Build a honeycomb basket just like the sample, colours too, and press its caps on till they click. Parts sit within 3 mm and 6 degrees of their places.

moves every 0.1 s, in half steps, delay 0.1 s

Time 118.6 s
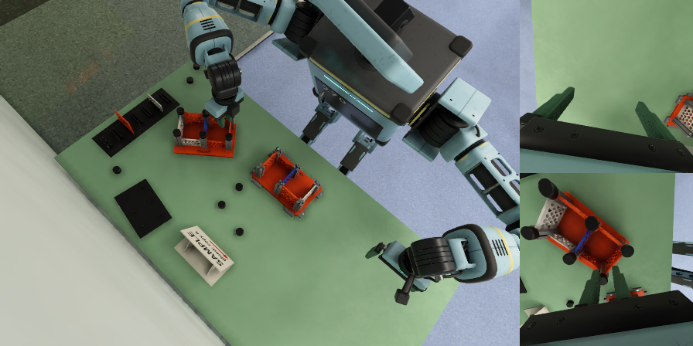C566 R481729395500600499568501573022e463668472 L597723280500600500426500567110e671681296

R405500545
R407500547
R407500547503500499500
R404502547
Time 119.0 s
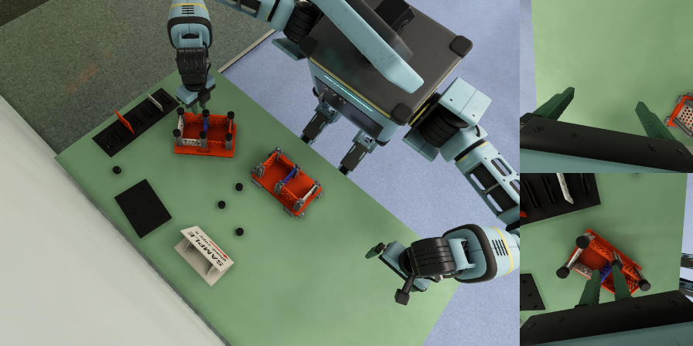C566 R460729406500600499568501573022e465673483 L597723280500600500426500567110e671681296

R404504547
R407508547e507508522
R408516545
R412530543
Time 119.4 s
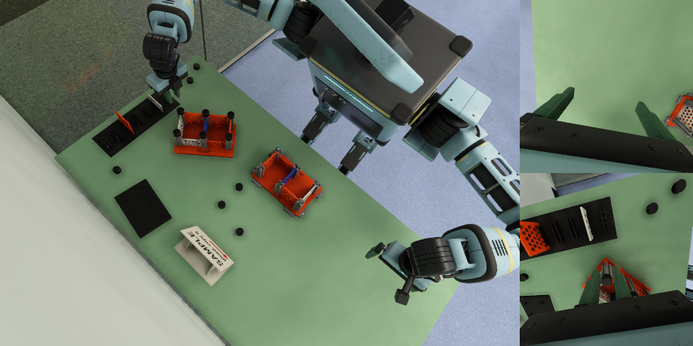C566 R442730415500600500568500573022e466675488 L597723280500600500426500567110e671681296

R423550538
R444556528
R471550515
R491534503
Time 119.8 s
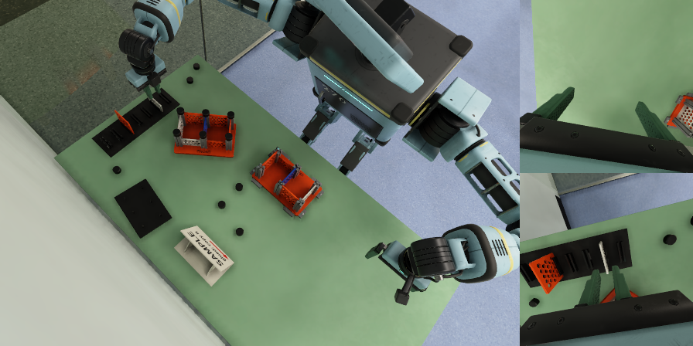C566 R424741423500600500568500573022e465679488 L597723280500600500426500567110e671681296

R498516499
hold
R501502498
hold
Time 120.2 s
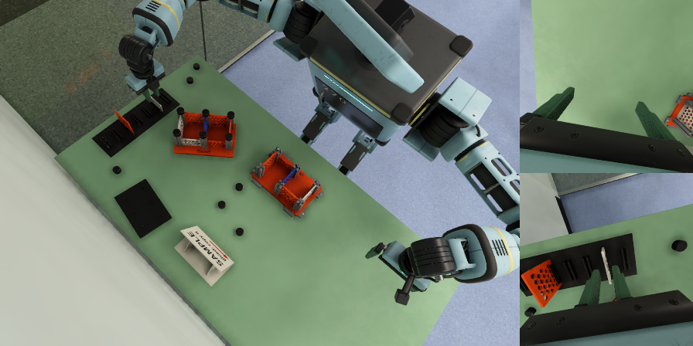C566 R424744424500600500568500573022e465680487 L597723280500600500426500567110e671681296

hold
hold
hold
R502516501
R502532501498500499500
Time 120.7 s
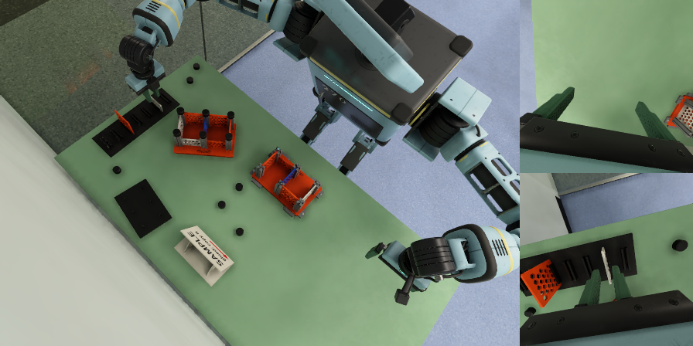C566 R424745423500600500568500573022e465680487 L597723280500600500426500567110e671681296

R502538501
R500532500
R500518500
R500506500
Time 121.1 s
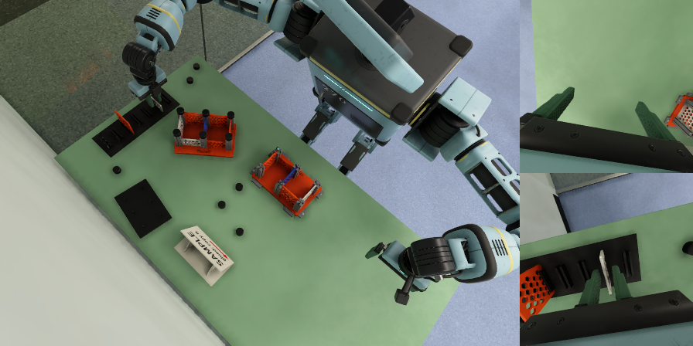C566 R424752423500600500568500573022e465681487 L597723280500600500426500567110e671681296

hold
hold
R500500500500500500478
hold
hold
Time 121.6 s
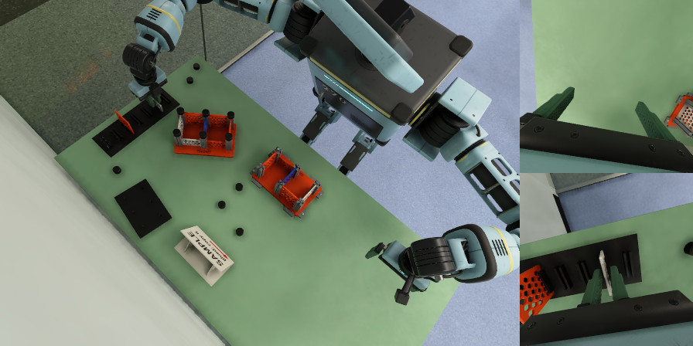C566 R424752423500600500568500573004e465682487 L597723280500600500426500567110e671681296

hold
R500488500
R500468500e502486501 Le501500498
R504442498
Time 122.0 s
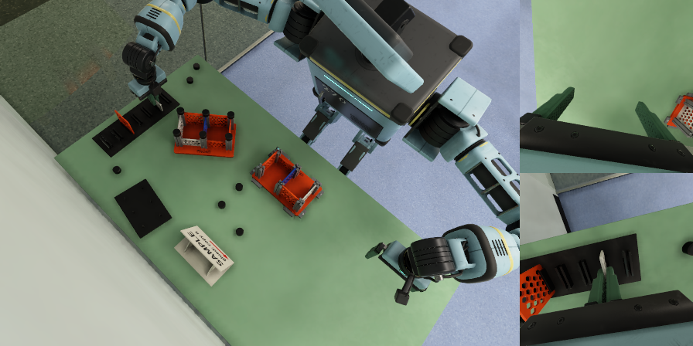C566 R424749424500600499568500573003e465680487 L597723280500600500426500567110e671681296

R513416492
R531410482
R553420470
R571438461
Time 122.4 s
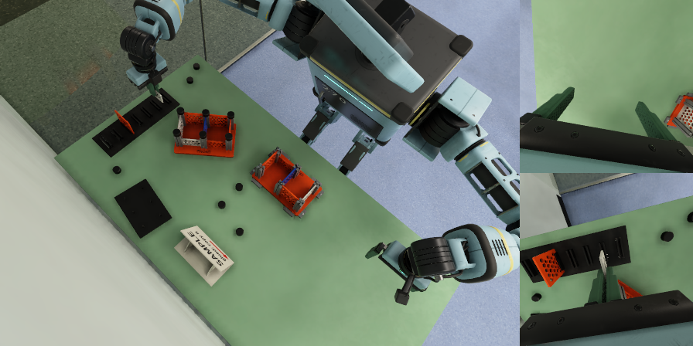C566 R431731420500600499568500573003e466677488 L597723280500600500426500567110e671681296

R583456454e499476487
R589474448
R592484448
R593492449
